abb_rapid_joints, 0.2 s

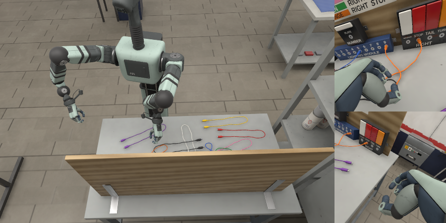R joints 128 18 -44 120 -67 -1 -40, 404 -290 154, -11 41 -91, 97 26 0, 10, tips 14 24 91, 15 55 92, 5 37 63, -9 34 56. L joints 101 5 37 133 84 59 105, 418 141 75, 35 -39 -85, -74 -67 1, 9, tips 14 -24 90, 14 -55 92, 6 -36 62, -8 -33 55. Torso joints 830. Base. Camera 1008 412 1247, -57 -16 -81, -23 97 -3
T_ROB_R: MoveAbsJ [128.4,17.8,-43.8,120.2,-67.4,-0.8,-39.8], vmax, fine, tool0;
T_ROB_R: g_MoveTo 9.7;
T_ROB_R: Set_thumb [14.4,23.5,90.8];
T_ROB_R: Set_index [14.8,55.1,91.7];
T_ROB_R: Set_middle [5.3,36.6,62.6];
T_ROB_R: Set_ring [-8.5,33.9,55.9];
T_ROB_L: MoveAbsJ [100.7,5.1,37.0,132.6,83.9,58.9,104.9], vmax, fine, tool0;
T_ROB_L: g_MoveTo 9.4;
T_ROB_L: Set_thumb [14.0,-23.9,90.4];
T_ROB_L: Set_index [14.4,-55.4,91.8];
T_ROB_L: Set_middle [5.5,-36.5,62.4];
T_ROB_L: Set_ring [-8.5,-33.4,55.5];
Set_torso [829.8];
Set_base [0.0,0.0,0.0];

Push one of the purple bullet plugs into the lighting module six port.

T_ROB_R: MoveAbsJ [128.4,17.7,-43.8,120.3,-67.5,-0.8,-39.7], vmax, fine, tool0;
T_ROB_R: g_MoveTo 10.0;
T_ROB_R: Set_thumb [14.4,22.9,90.4];
T_ROB_R: Set_index [14.8,55.3,91.8];
T_ROB_R: Set_middle [5.3,36.4,63.1];
T_ROB_R: Set_ring [-8.5,33.8,56.3];
T_ROB_L: MoveAbsJ [102.6,-8.4,36.9,129.9,83.1,50.4,113.9], vmax, fine, tool0;
T_ROB_L: Set_thumb [14.5,-23.4,90.4];
T_ROB_L: Set_index [14.3,-55.2,91.8];
T_ROB_L: Set_middle [5.5,-36.5,62.6];
T_ROB_L: Set_ring [-8.5,-33.9,55.8];
Set_base [-0.1,0.0,0.0];
